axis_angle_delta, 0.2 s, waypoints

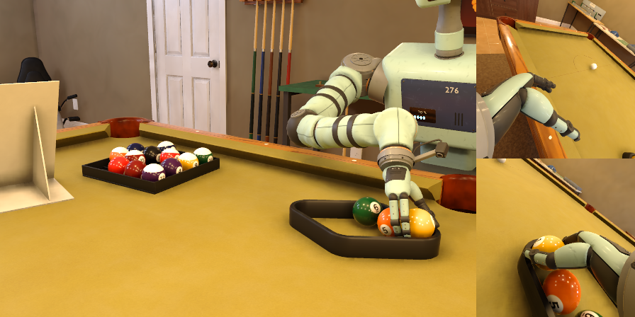R 607 125 32, 5 27 -96, 98 19 10, 27, tips 56 21 97, 18 69 105, 4 52 105. L 244 473 272, 80 -38 -47, -22 -91 35, 81, tips 13 10 103, 18 -89 104, 3 -89 105. Base. Camera 1389 412 379, -73 -63 -27, -66 75 0

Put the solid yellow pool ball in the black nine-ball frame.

right position: 0.0 0.0 -0.1; rotation: -0.36 -0.82 -0.44 0.1; gripper: 1.2; thumb: -0.5 0.8 0.1; index: -0.1 -0.5 0.0; middle: 0.0 -0.2 -0.1
left position: 0.0 0.0 0.0; rotation: 0.96 0.06 -0.29 0.1
base: 0.0 0.0 0.0
